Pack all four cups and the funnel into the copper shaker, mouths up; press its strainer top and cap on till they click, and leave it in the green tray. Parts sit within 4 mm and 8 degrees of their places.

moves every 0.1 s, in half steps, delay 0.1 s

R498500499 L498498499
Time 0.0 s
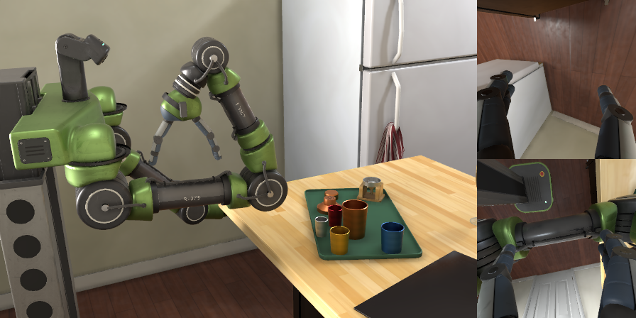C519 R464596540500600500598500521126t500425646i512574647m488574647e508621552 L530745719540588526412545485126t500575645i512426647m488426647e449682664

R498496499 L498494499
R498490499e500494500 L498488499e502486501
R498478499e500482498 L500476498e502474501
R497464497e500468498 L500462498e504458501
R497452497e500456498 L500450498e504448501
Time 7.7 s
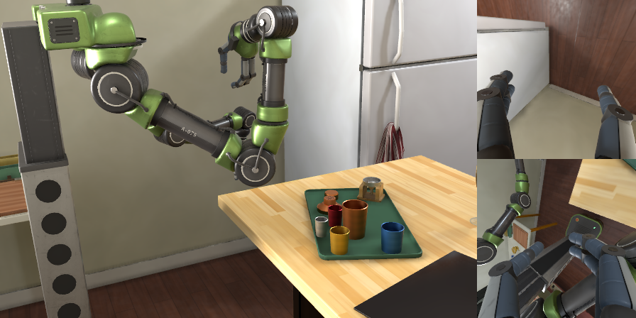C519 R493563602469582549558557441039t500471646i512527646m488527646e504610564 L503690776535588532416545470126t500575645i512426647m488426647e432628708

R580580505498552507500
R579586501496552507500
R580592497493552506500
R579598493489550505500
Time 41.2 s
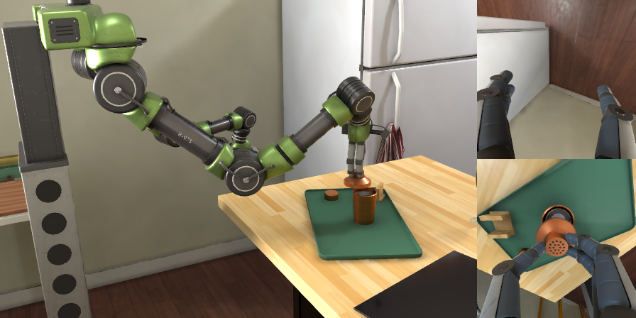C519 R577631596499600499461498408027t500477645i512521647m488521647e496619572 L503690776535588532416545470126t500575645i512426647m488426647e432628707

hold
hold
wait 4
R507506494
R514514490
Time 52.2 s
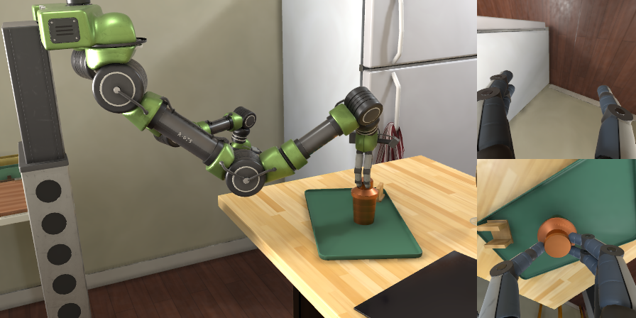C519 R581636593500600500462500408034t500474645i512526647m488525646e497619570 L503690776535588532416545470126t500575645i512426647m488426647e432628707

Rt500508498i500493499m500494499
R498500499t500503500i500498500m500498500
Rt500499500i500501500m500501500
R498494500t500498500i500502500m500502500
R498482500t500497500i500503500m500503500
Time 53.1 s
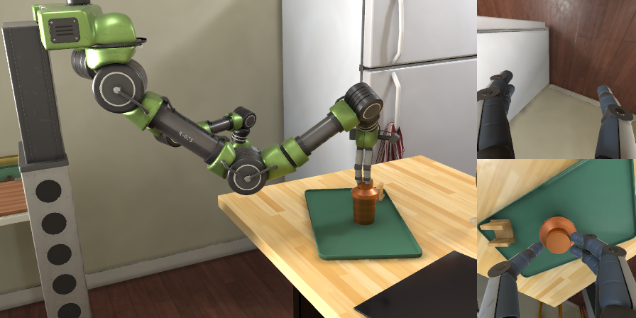C519 R581633594500600500462500408041t500471645i512530647m488529647e498617571 L503690776535588532416545470126t500575645i512426647m488426647e432628707

R511502534t500499500
R508514523t500499500
R502524510t500499500
R500528502
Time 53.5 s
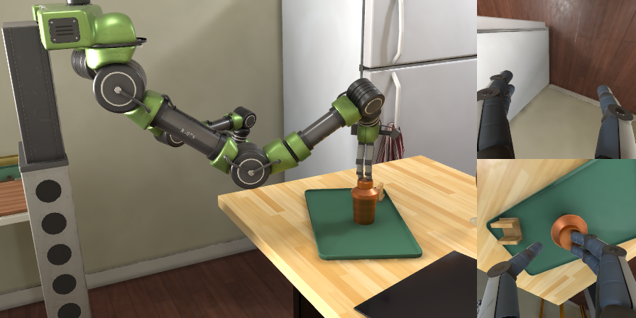C519 R583632599500600500462500408043t500470645i512530647m488530647e499615574 L503690776535588532416545470126t500575645i512426647m488426647e432628707

R498536499
R500542498
R500544500
R500542500
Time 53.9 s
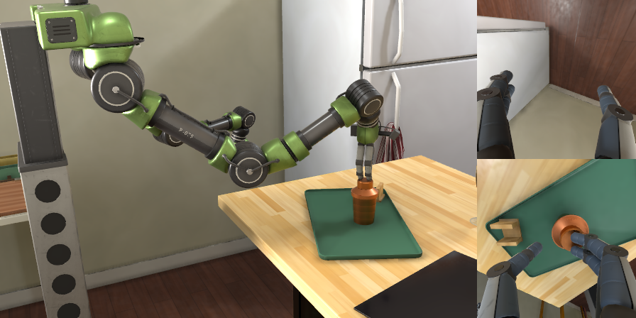C519 R583633599501600499462499408043t500469645i512530646m488529646e499615574 L503689776536588532416545470126t500575645i512426647m488426647e432627708

R500540500m500501502
R500528500
R500514500i500500503m500501503
R500502500
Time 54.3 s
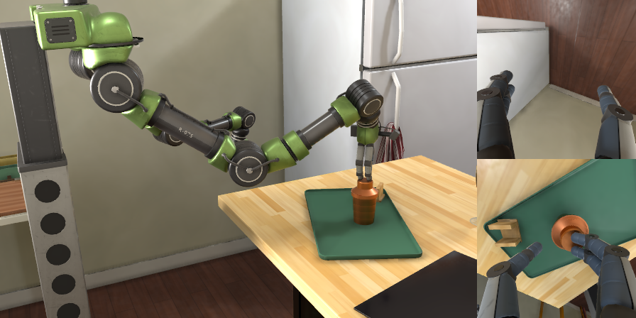C519 R583633600500600498462498408044t500469645i512530645m488530645e500614574 L503690776536588532416545470126t500575645i512426647m488426647e432627708

R500494500m500501503
R498490499m500500502
R498490499i500498501m500499501
Ri500497500
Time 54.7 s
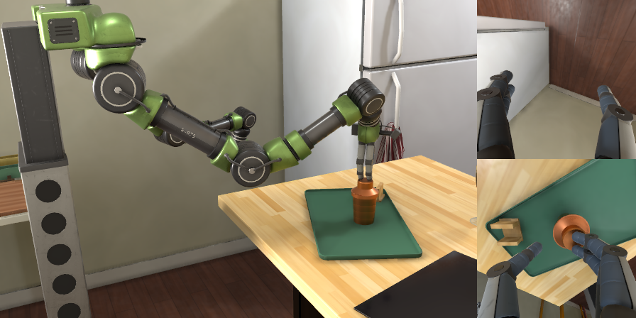C519 R584632600499600499462499408045t500469645i512532648m488532648e500614574 L503690776535588532416545470126t500575645i512426647m488426647e432628708

Ri500499499m500498499
R496494499m500499499
hold
R498498499m500500499
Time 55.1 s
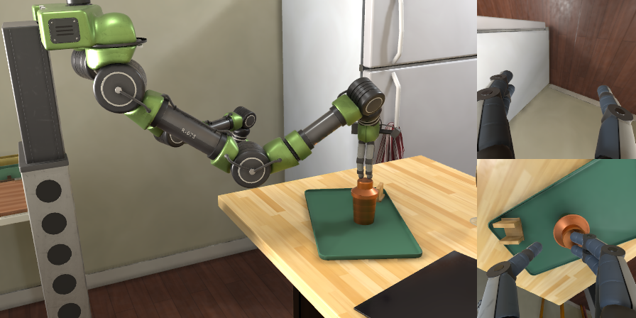C519 R583631600500600500462500408043t500469645i512529647m488530647e500615574 L503689776535588532416545470126t500575645i512426647m488426647e432628707

hold
R498490499t500492500i500508499m500508499
R495472497t500484500i500516500m500517500
R483448496t500478500i500522500m500522500
R463424491
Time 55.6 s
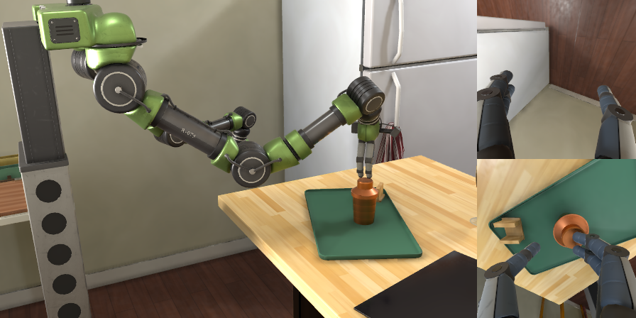C519 R583630600500600500462500408056t500463645i512536647m488536647e500614574 L503690776535588532416545470126t500575645i512426647m488426647e432628707

R443416487
R428424483
R430446483
R443466486
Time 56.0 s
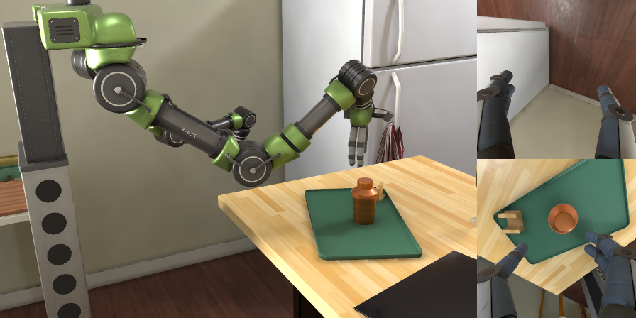C519 R576618598501600500462500408088t500446645i512552647m488552647e500614574 L503690776535588532416545470126t500575645i512426647m488426647e432628707

R463482491
R480492495
hold
R496498499
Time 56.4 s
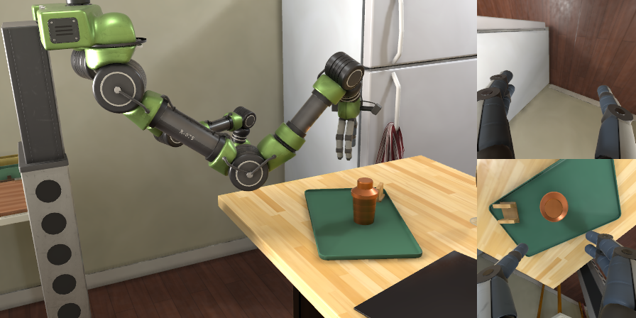C519 R569614597500600500462500408089t500446645i512552647m488552647e499616573 L503690776535588532416545470126t500575645i512426647m488426647e432628707

hold
hold
hold
hold
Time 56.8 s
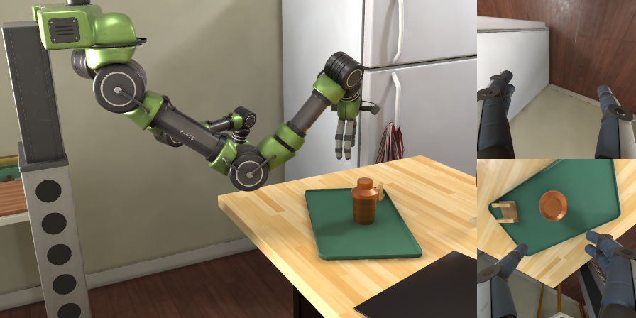C519 R569614597500600500462500408089t500446645i512552647m488552647e499616573 L503690776535588532416545470126t500575645i512426647m488426647e432628707

hold
hold
R498498499
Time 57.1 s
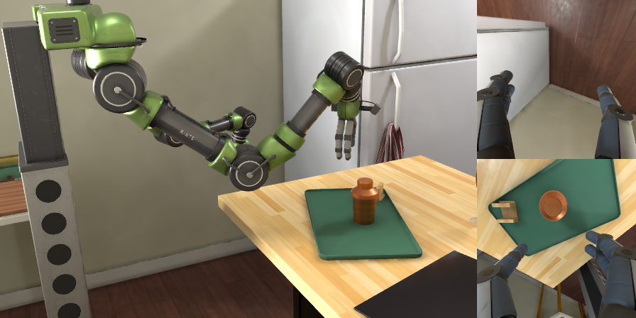C519 R569614597500600500462500408089t500446645i512552647m488552647e499616573 L503690776535588532416545470126t500575645i512426647m488426647e432628707

done
